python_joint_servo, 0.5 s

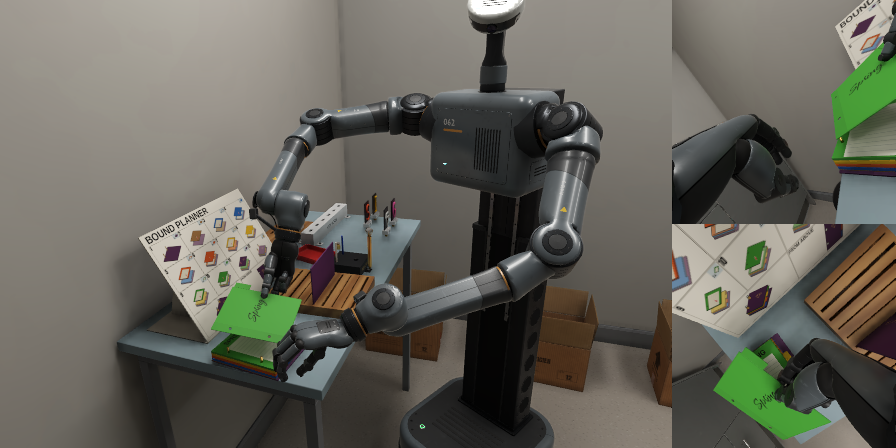R joints 69 61 -87 82 -99 41 0, 666 -169 126, 73 50 -45, -26 -41 -88, 0, tips 17 43 123, 24 54 124, 6 54 124, -14 43 57. L joints 38 25 -54 62 -10 -11 69, 734 39 78, 42 -28 -86, -81 32 -50, 26, tips 17 -26 124, 25 -68 125, 6 -68 125, -14 -68 121. Torso joints 757. Base. Camera 1095 661 639, -58 -74 -35, -77 63 -5
right.servo_j([1.209, 1.060, -1.513, 1.428, -1.732, 0.709, -0.009])
right.gripper.move(0.000)
right.move_thumb(0.017, 0.043, 0.123)
right.move_index(0.024, 0.054, 0.124)
right.move_middle(0.006, 0.054, 0.124)
right.move_ring(-0.014, 0.043, 0.057)
left.servo_j([0.670, 0.445, -0.941, 1.091, -0.179, -0.198, 1.196])
left.gripper.move(0.026)
left.move_thumb(0.017, -0.026, 0.124)
left.move_index(0.025, -0.068, 0.125)
left.move_middle(0.006, -0.068, 0.125)
left.move_ring(-0.014, -0.068, 0.121)
torso.move(0.757)
base.move(0.000, 0.000, 0.000)

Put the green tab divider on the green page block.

right.servo_j([1.113, 1.008, -1.521, 1.403, -1.881, 0.479, 0.362])
right.move_thumb(0.024, 0.081, 0.099)
right.move_index(0.022, 0.031, 0.113)
right.move_middle(0.006, 0.034, 0.112)
right.move_ring(-0.013, 0.043, 0.057)
left.gripper.move(0.025)
left.move_ring(-0.015, -0.068, 0.121)
